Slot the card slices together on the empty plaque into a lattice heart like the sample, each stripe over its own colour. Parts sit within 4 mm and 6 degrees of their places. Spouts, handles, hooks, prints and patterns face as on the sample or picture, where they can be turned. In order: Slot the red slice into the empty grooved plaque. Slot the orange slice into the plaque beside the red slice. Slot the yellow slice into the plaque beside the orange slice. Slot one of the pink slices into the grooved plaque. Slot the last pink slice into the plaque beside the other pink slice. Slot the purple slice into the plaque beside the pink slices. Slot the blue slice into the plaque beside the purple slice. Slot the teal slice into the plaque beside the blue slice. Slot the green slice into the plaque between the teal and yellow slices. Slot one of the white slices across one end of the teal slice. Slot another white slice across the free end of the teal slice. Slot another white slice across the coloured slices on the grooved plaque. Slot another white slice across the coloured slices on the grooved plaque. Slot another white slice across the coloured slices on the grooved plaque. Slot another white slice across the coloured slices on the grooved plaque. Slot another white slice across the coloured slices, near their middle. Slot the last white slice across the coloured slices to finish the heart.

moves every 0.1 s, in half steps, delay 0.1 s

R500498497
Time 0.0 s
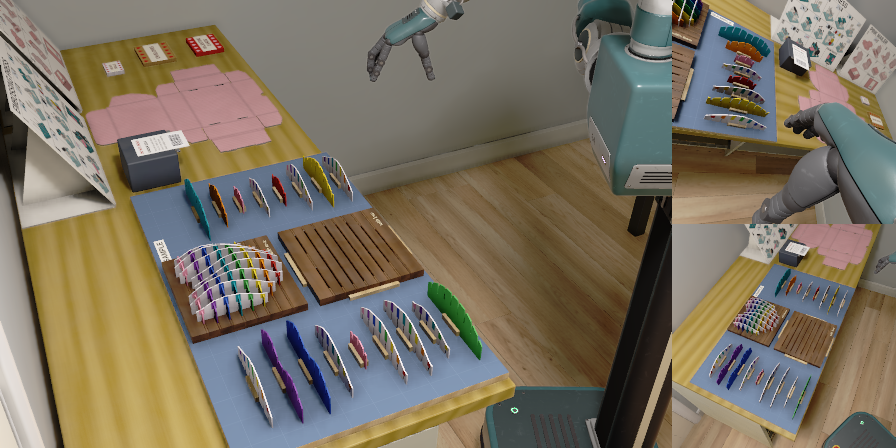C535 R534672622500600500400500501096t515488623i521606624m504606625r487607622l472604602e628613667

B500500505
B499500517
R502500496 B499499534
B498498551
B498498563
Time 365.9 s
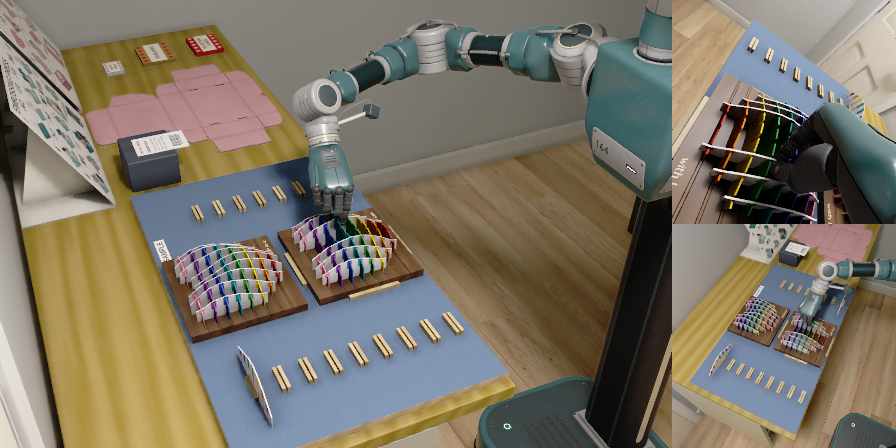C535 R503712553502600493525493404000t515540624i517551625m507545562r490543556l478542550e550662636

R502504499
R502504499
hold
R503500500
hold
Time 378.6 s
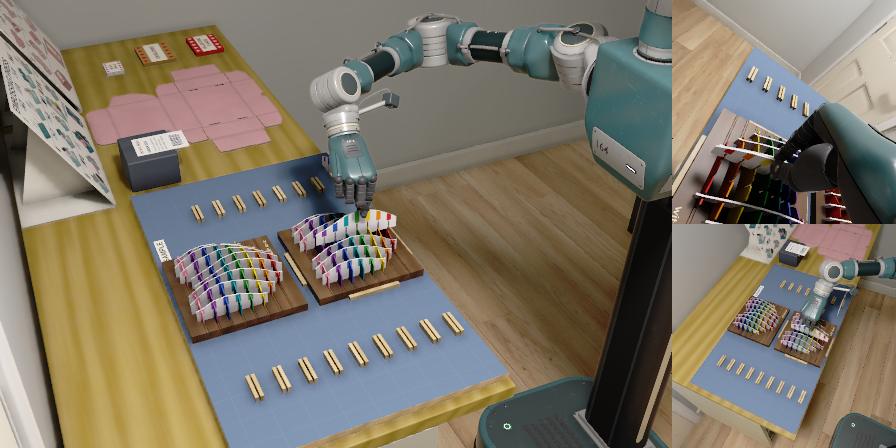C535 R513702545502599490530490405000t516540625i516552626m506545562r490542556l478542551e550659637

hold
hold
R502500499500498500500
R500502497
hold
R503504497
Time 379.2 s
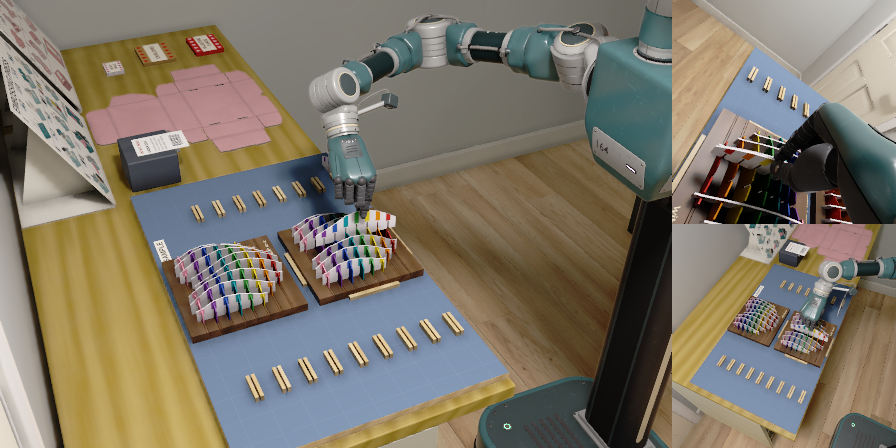C535 R512702545502599490530490405000t516540625i516552626m506545562r490542556l478542551e550659637

R504506499
R504508499
R502506499
R502504499
R502498499
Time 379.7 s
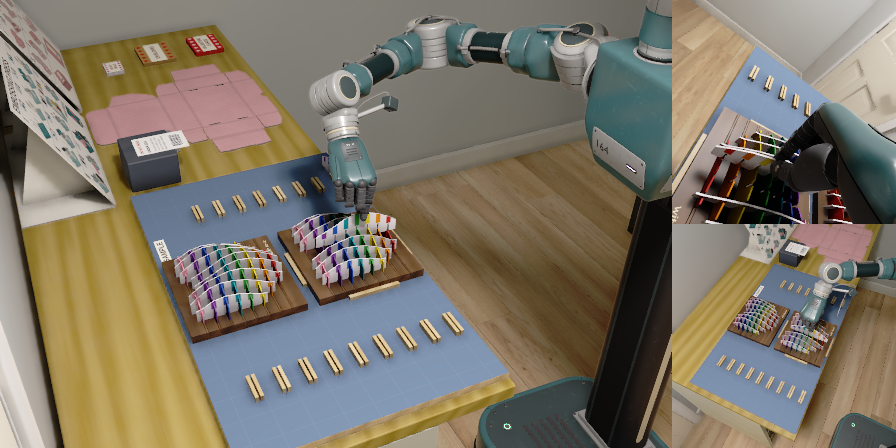C535 R512704545502599490530490405000t516540625i516552626m506545562r490542556l478542551e550660637

hold
hold
hold
hold
hold
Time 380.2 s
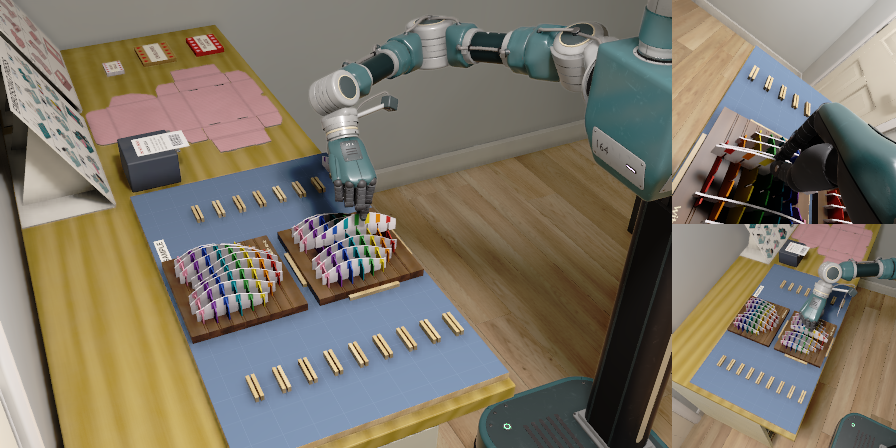C535 R512704545503599490530490405000t516540625i516552626m506545562r490542556l478542551e550660636

R503500500503498500500
R503500500503496500500
R503500497502496499500
hold
R503500500
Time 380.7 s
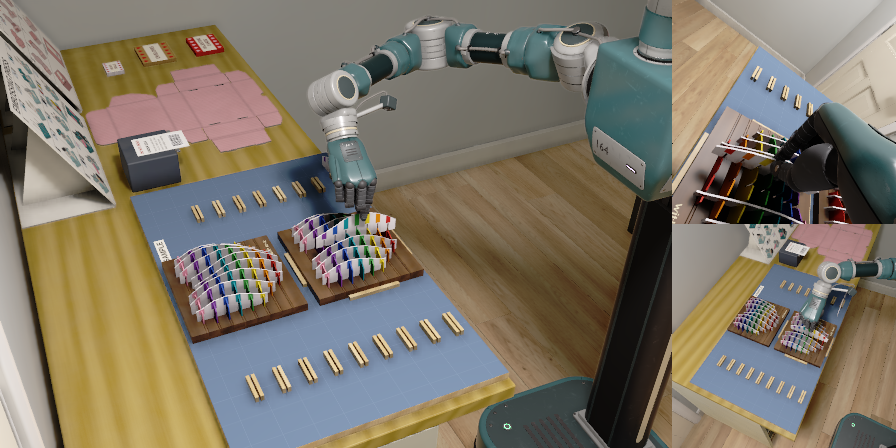C535 R512704545503600491532491406000t516540625i516552626m506545562r490542556l478542551e549660636

R503502500
hold
R502502499
R502502499
R502504499
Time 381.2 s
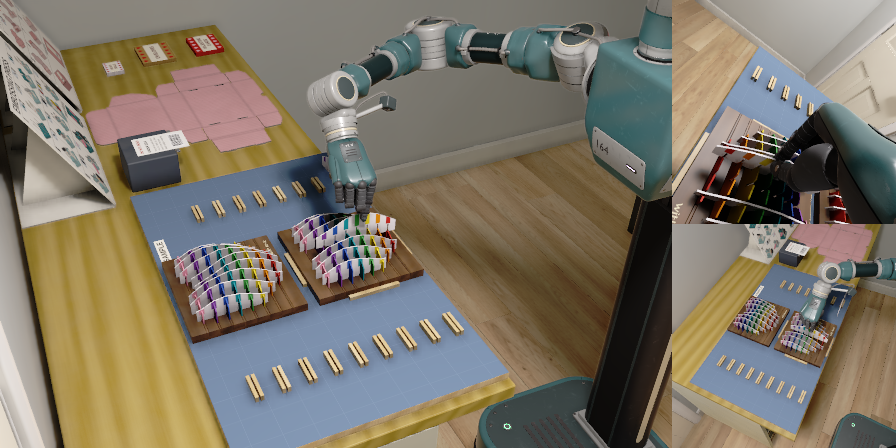C535 R512704545503600491532491406000t516540625i516552626m506545562r490542556l478542551e549660636

hold
R502498499
hold
hold
hold
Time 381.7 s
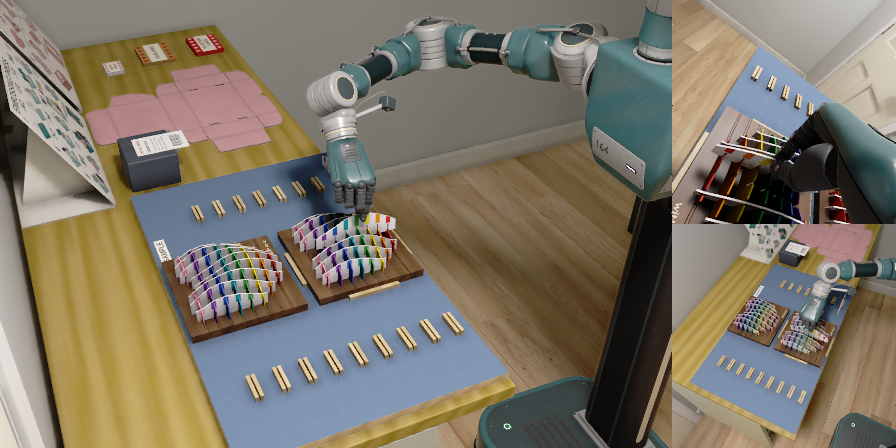C535 R512704545503600491532491406000t516540625i516552626m506545562r490542556l478542551e549660636

hold
hold
hold
R504498499501500502500
R506498498
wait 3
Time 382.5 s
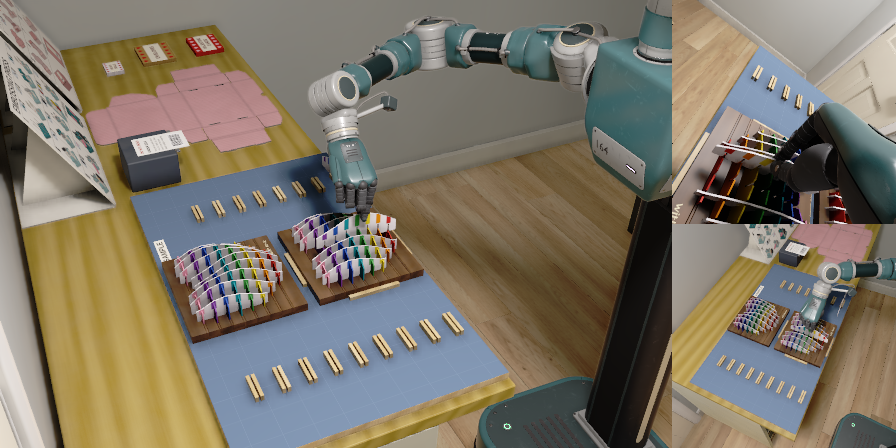C535 R513704545503600492532491406000t516540625i516552626m506545562r490542556l478542551e549660636

hold
R502500499
R502502499
hold
R503502500
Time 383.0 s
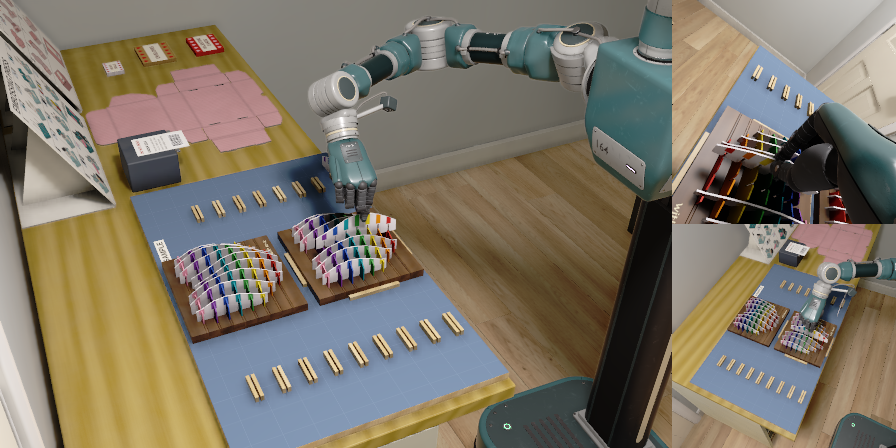C535 R513704545503600492532491406000t516540625i516552626m506545562r490542556l478542551e549660636

hold
R502502499
hold
R502502499
R504498499
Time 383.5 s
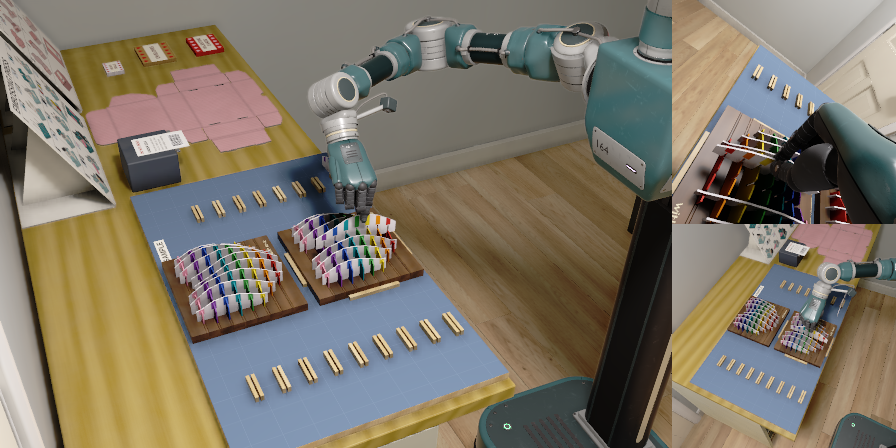C535 R512705545503600492532491406000t516540625i516552626m506545562r490542556l478542551e549660636

hold
hold
R502498499
hold
hold
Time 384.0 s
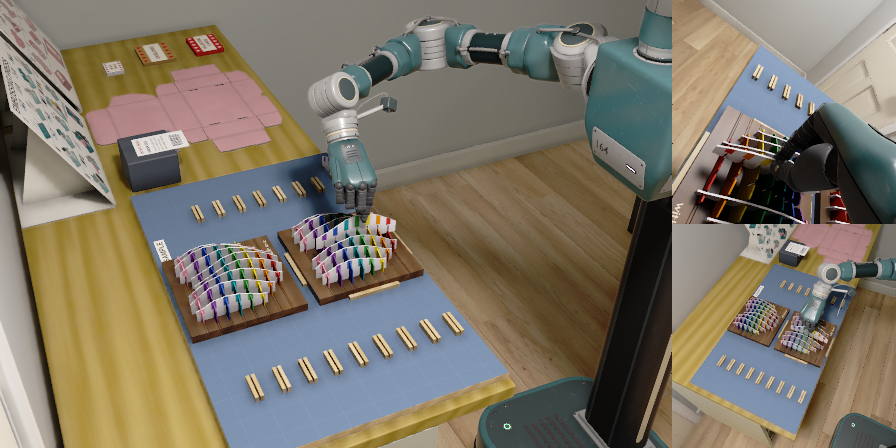C535 R513704545503600492532491406000t516540625i516552626m506545562r490542556l478542551e549660636

hold
R500500497502500499500
R500502497502500496500
R500502497502500496500
hold
R502504499
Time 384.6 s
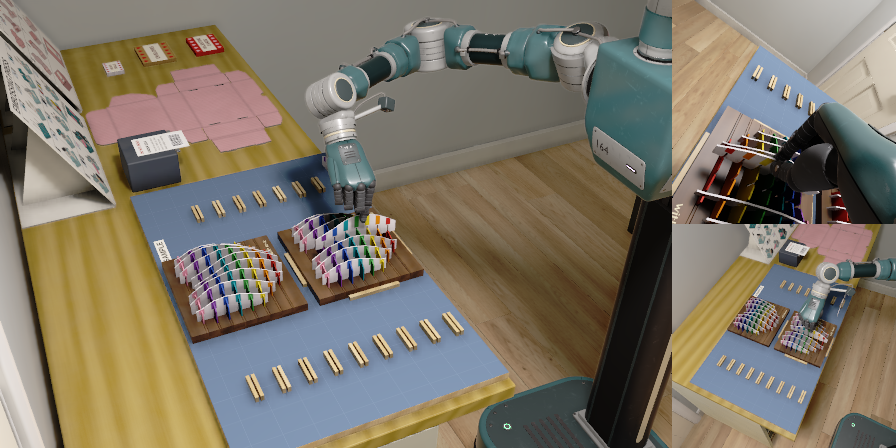C535 R512705545505600493532491406000t516540625i516552626m506545562r490542556l478542551e548661635

R502498499t501513496i501492497
hold
hold
hold
hold
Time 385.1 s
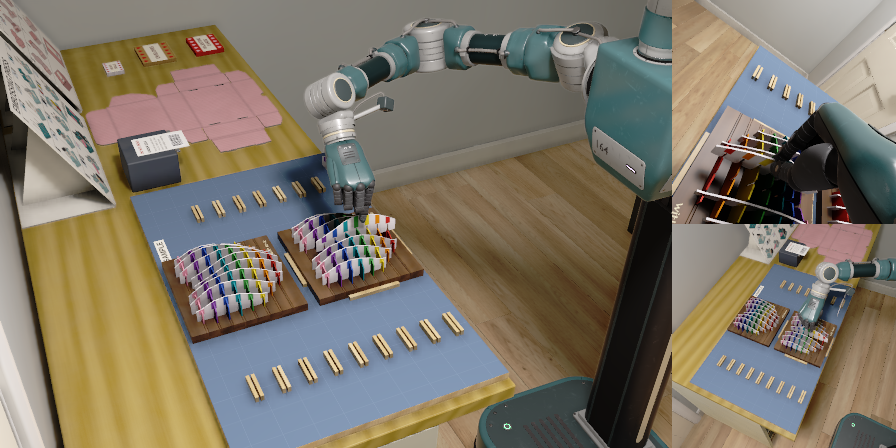C535 R512705545505600493532492406000t515540625i517552625m506545562r490542556l478542551e548661634

hold
Rt503517494i502490497
R503500497t503520492i502488495
R503502497500500503500
Ri502485494
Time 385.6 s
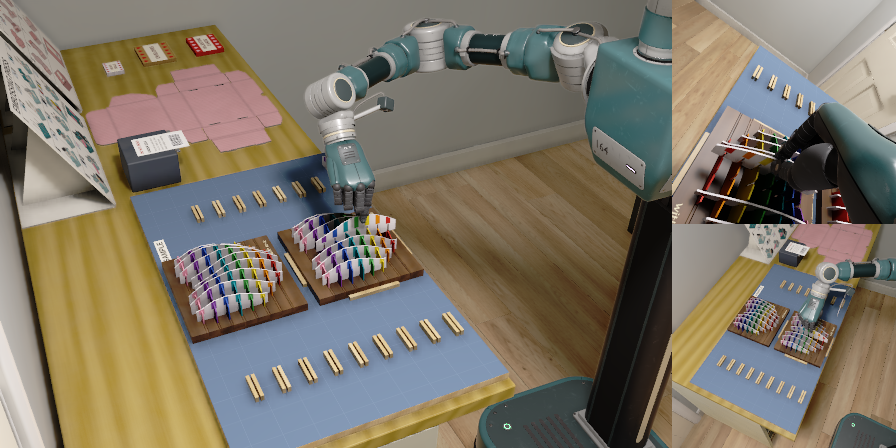C535 R512705545505600493532492406000t516542624i516553626m506545562r490542556l478542551e548661634

R504502499t503516494
hold
R504502499500500503500
R503504500
R503504500
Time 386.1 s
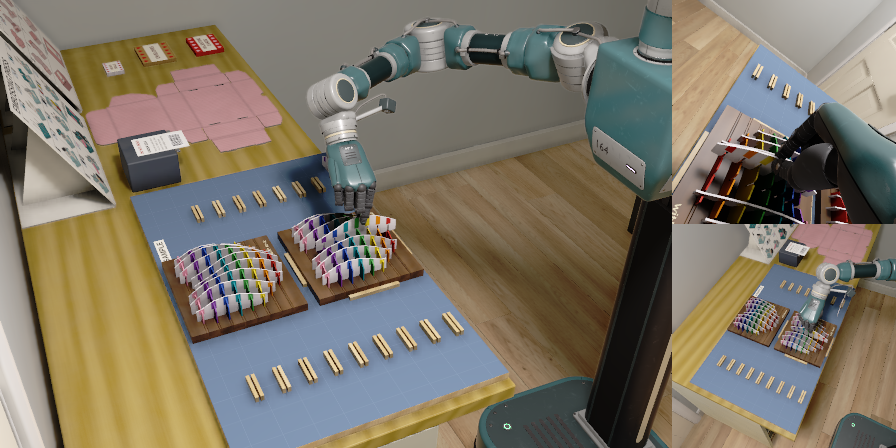C535 R512705545503600492532492406000t515543624i516554626m506545562r490542556l478542551e549661635

R502500499
hold
hold
hold
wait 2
R503500500
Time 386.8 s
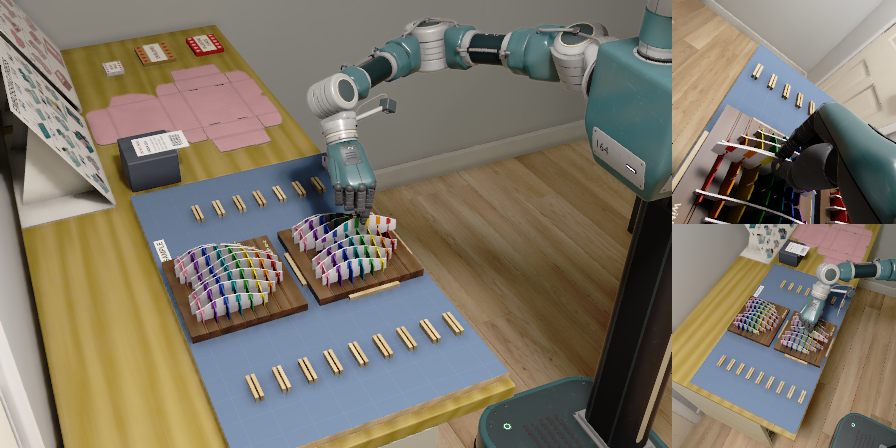C535 R512705545503600492532492406000t516543624i516554626m506545562r490542556l478542551e549661635

R501498502497500500500
R501496504494500499500
R501496504493500501500
R500496503
R500496500497500500500
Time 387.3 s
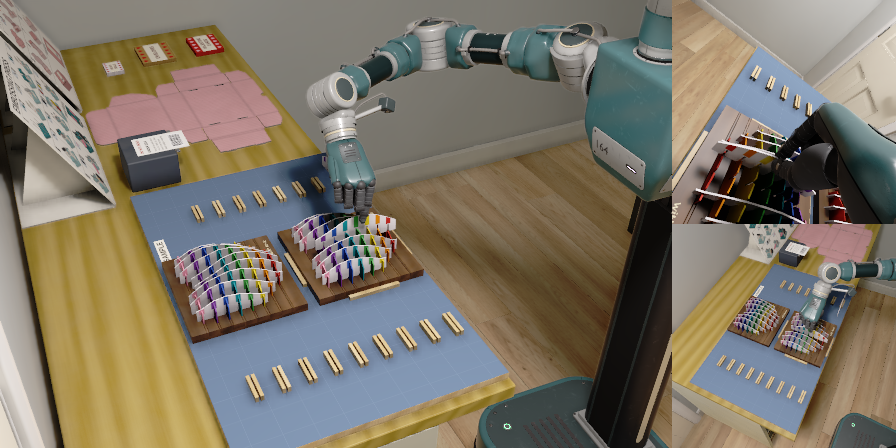C535 R512705546503599489532488406000t516543624i516554626m506545562r490542556l478542551e550661636

hold
hold
hold
R504498499500496500500
R506498498500494500500
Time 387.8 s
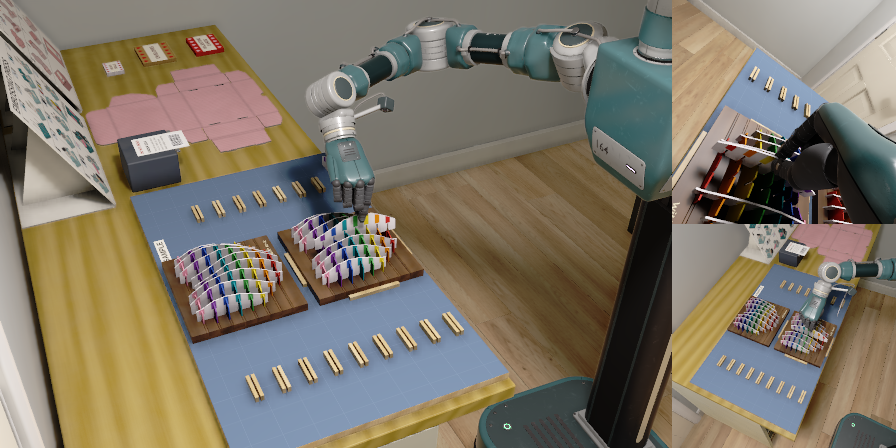C535 R512704546503599488532488406000t516543624i516554626m506545562r490542556l478542551e550661636

R503498497498494501500
R503498497500494503500t502515494
hold
R504500499500498500500
R503500500
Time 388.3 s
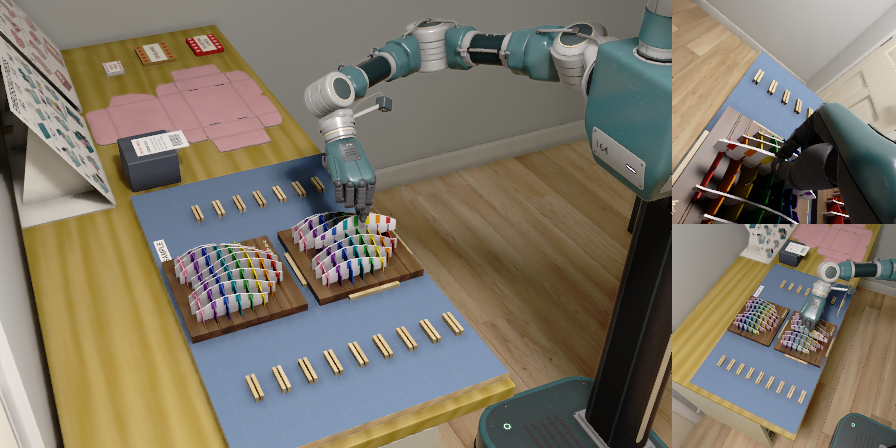C535 R512704545503599488537487408000t516543624i516554626m506545562r490542556l478542551e549661635

hold
hold
hold
hold
hold
R502500499499500498500
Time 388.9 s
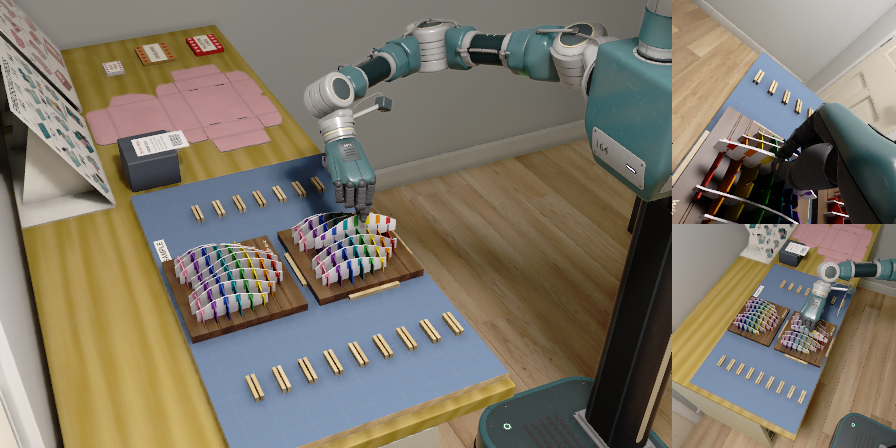C535 R512704545504599487537487408000t516543624i516554626m506545562r490542556l478542551e549661635

R502500499496500498500
R502502499496500498500
R503502500497500500500
hold
R502502499
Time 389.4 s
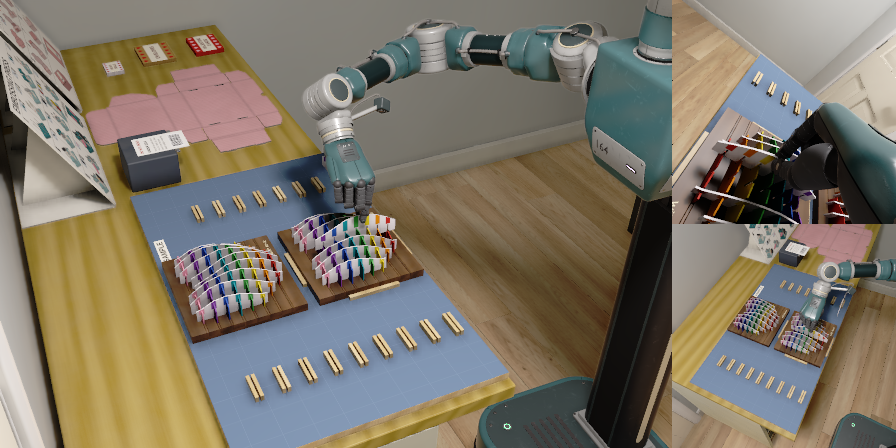C535 R512705545505599485537484408000t516543624i516554626m506545562r490542556l478542551e550662636

R502502499
hold
R502498499
hold
hold
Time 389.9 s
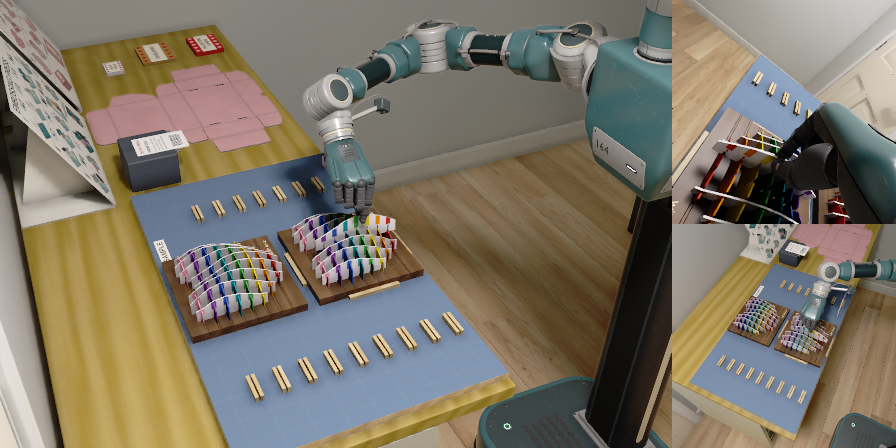C535 R512705546505599485537484408000t516543624i516554626m506545562r490542556l478542551e550662636

hold
Rt501514495i503483494
hold
Rt500507497i501491497
Rt500501500i500501500
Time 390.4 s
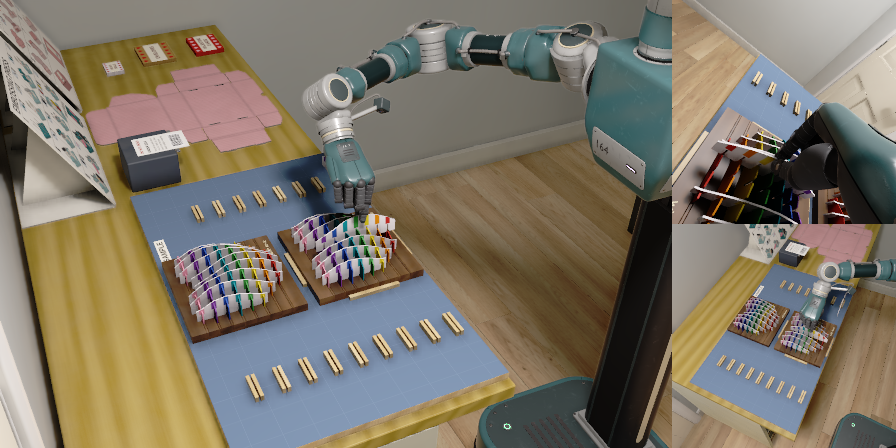C535 R512705545505599485537484408000t515542625i516553626m506545562r490542556l478542551e550662636

Rt501500499i500502500
Rt501499500i500502500
Rt501499500i500502500
Rt500498500i499503500
Rt499495500i499504500m500499504r500500503l500498502
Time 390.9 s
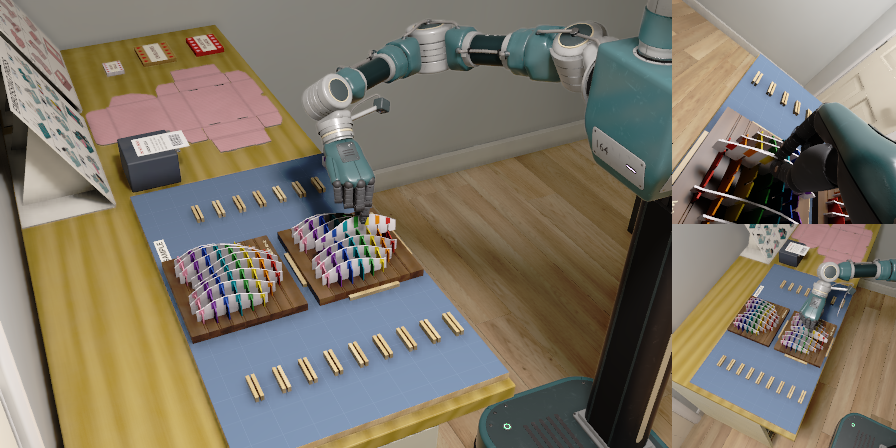C535 R512705545505599485537484408000t516540625i516556626m506545562r490542556l478542551e550662636

Rr500499504l500499503
Ri500501500m500499508r500497504l501498506
Ri500500499m500500505r500498505l500499503
Rm500501504r500500504
Rm500500502r500500504l500500502
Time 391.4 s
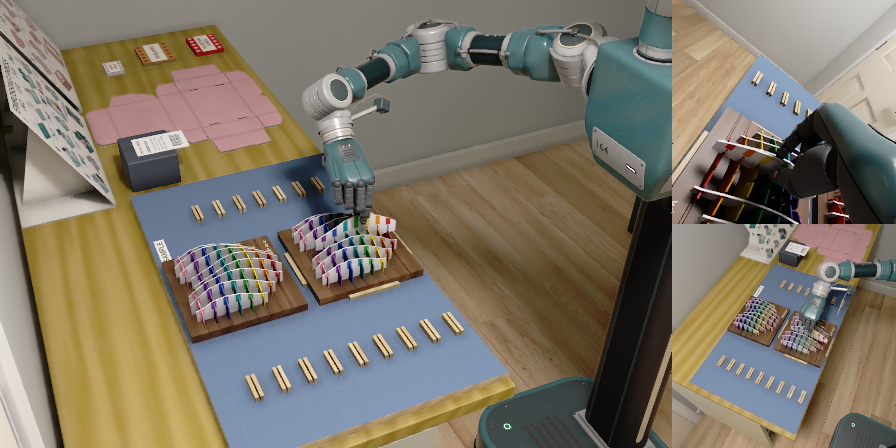C535 R512705545505599485537484408001t515535625i516559626m506544570r490540562l478540556e550662636

Rm500500502r500500502
Rm500500502r500500502
Rm500500502l500500502
Rr500500501
hold
Rm500499501l501499501
R502496496
R499496493502502499500
R494496492504506499500
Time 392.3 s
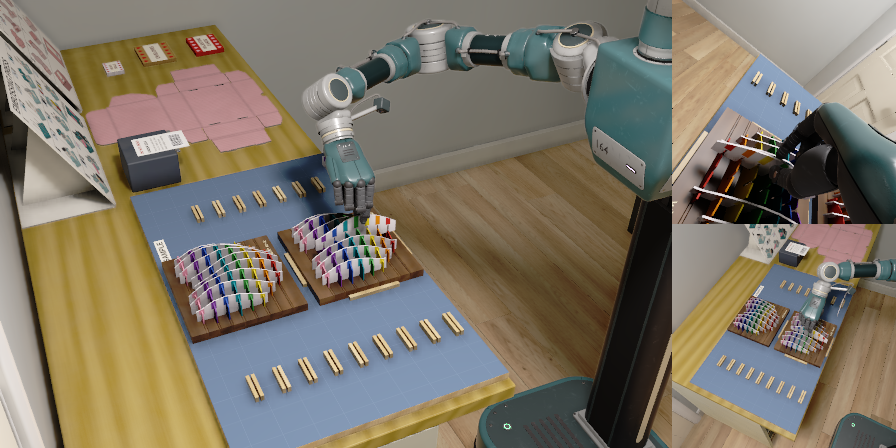C535 R512704545505599485537484408001t515535625i516559625m506543574r490540566l479539560e550662636

R490498490507508499500
R487498490507510499500
R487502490507510499500
R489502493507510499500
R493502495
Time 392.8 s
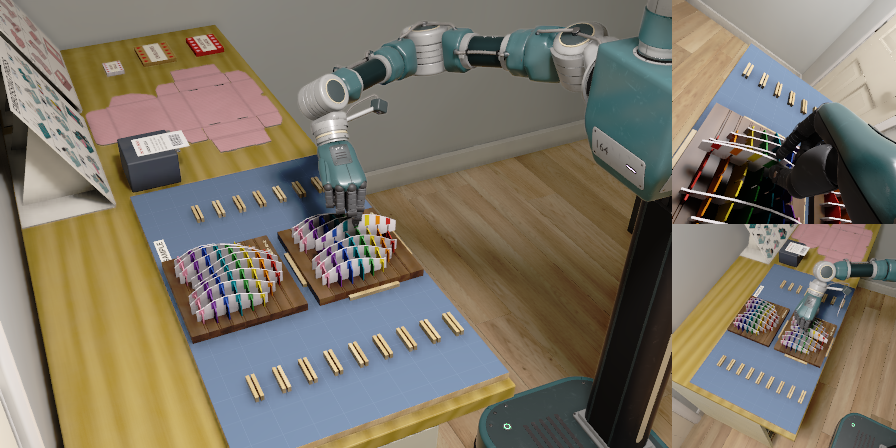C535 R508705543505599490529489405001t515535625i516559625m506543574r490540566l479539560e547662633

hold
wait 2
R503500500
R503502500498500501500t500503500i500498500
Rt500506500i500496500
hold
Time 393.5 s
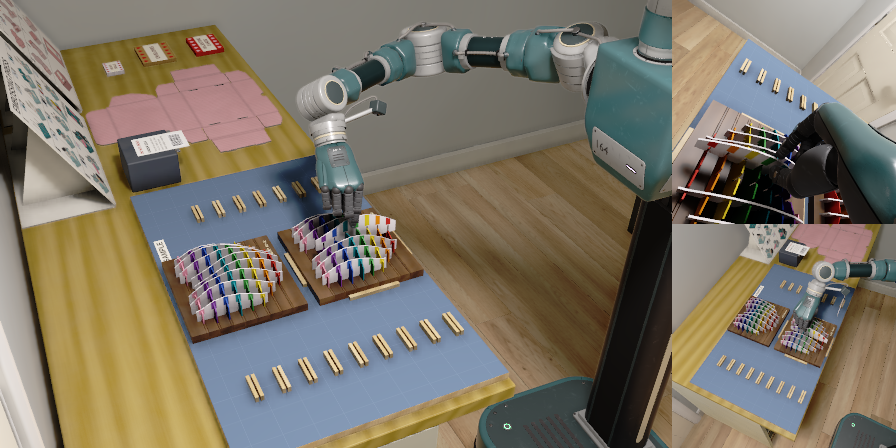C535 R507705543505599491528490404000t515536625i516559625m506543574r490540566l479539560e547662632

Rt500506500i501495500
Ri501495500
Rt500502499i500498500
Rt501508497i501494497m500500499r500500499l500500499
Rt502515494i502488494m500500497r500500497l500500497
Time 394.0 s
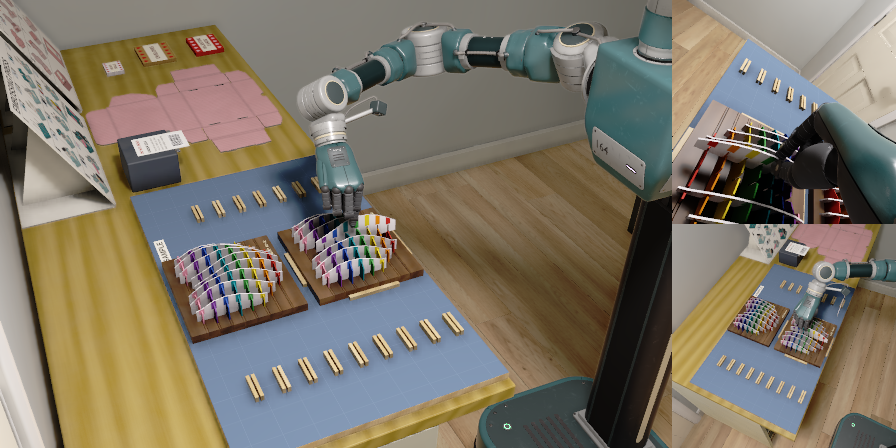C535 R507705543505599491528490405000t515541625i516555626m506543574r490540566l479539560e547662632

Rt502518493i503484493l501500497
Rm500500497r500500497
Rm500500497r500500497l501501497
R504500499497500500500m500500497
R503502500m500500497r500500497
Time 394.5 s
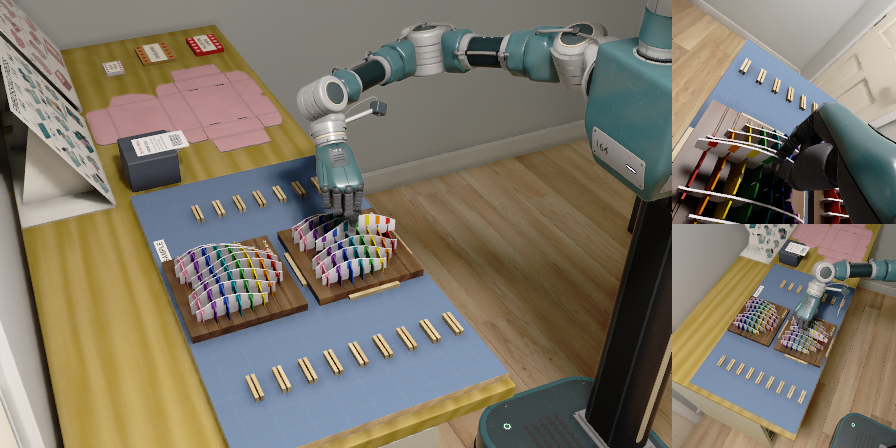C535 R507705543505599491528490405000t515543624i517554625m506543570r490540562l479539556e547662632

R504502502m500500497r500500497l500500498
hold
R504502499m500500497r500501497l500500498
R502504499
hold
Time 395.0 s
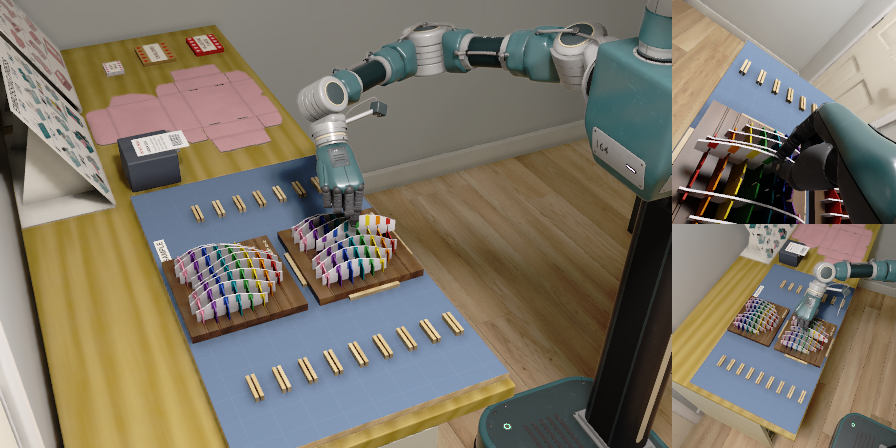C535 R508706543505599489528489405000t515543624i517554625m506543566r491540558l479540553e547662633

R500502497m500501498r499501499l500501499
R500502497
R502504499
Rt503516493m500501499r500502499l500501499
R504504499
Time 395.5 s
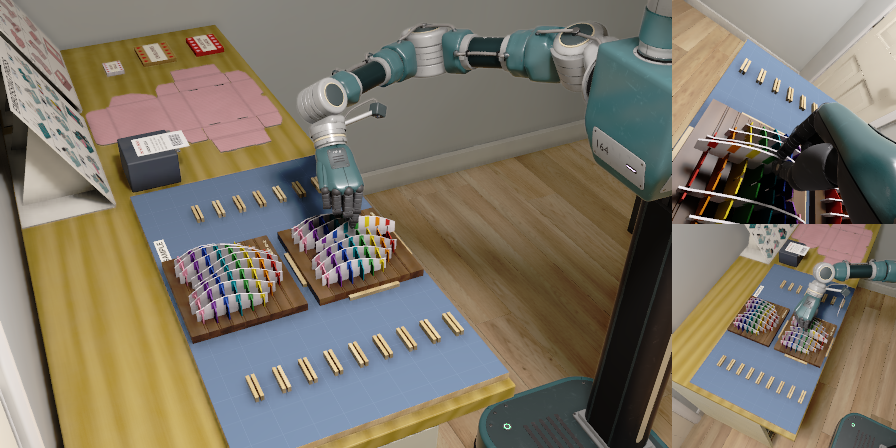C535 R507706543505599489528489405000t515543624i517554625m506545563r490541557l479541551e547663633

R504506499
hold
R502498499
R504498499
hold
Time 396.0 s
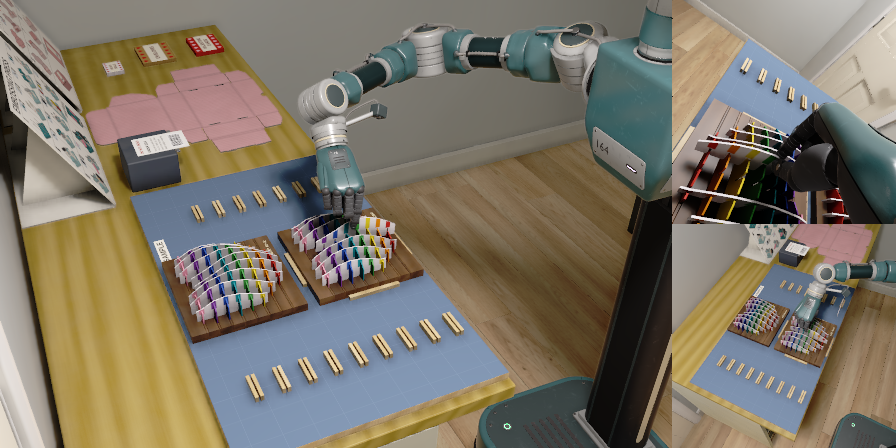C535 R508707543505599489528489405000t515543624i517554625m507545563r490543556l478542551e547663633

R504500499
hold
hold
R503500500
R501500502499500498500
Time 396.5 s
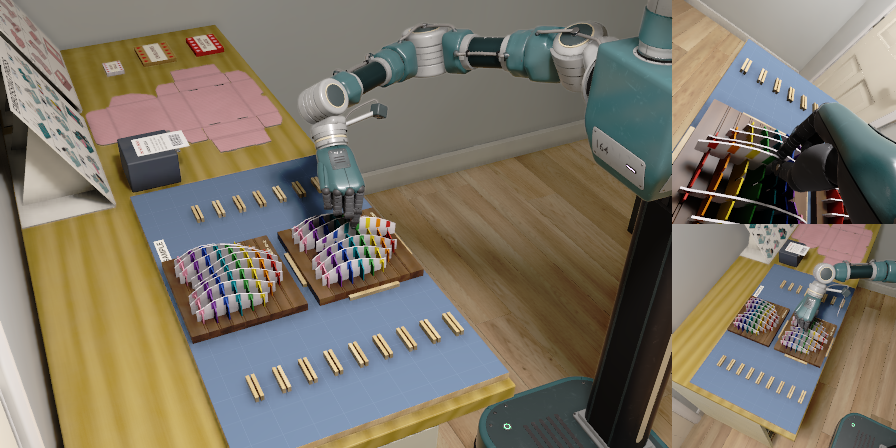C535 R508707543505599490528489405000t515543624i517554625m507545563r490543556l478542551e548663633

R501500502499500496500
R498500501498500494500
R497502500498500494500
R499502498501500494500
hold
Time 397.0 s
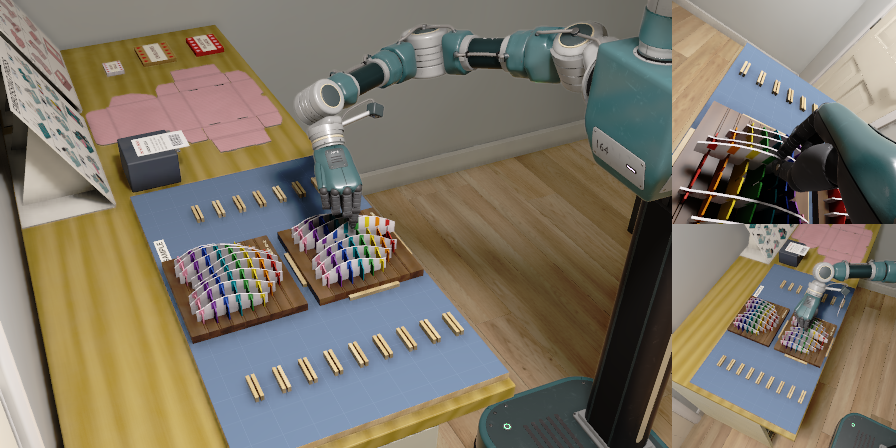C535 R507707544508599488527486405000t515543624i517554625m507545563r490543556l478542551e547663632

R502504499
hold
R503506500498500501500
R502500499500500500500
hold
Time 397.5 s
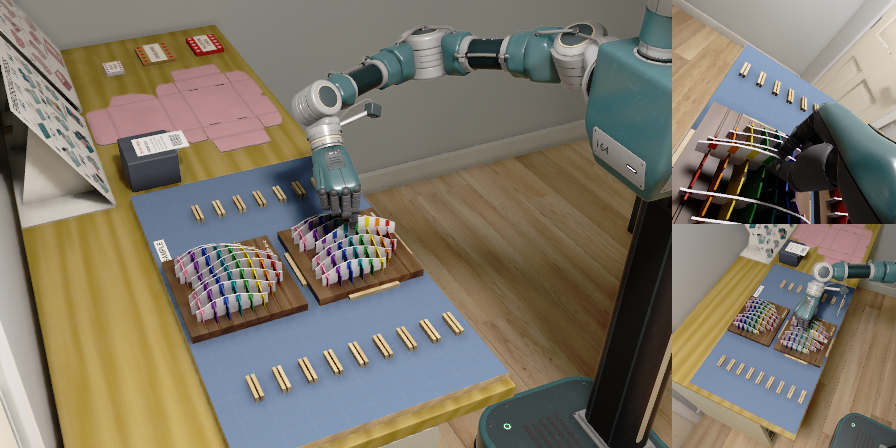C535 R507707544510599488527486405000t515543624i517554625m507545563r490543556l478542551e547664632

hold
hold
hold
hold
R502500499
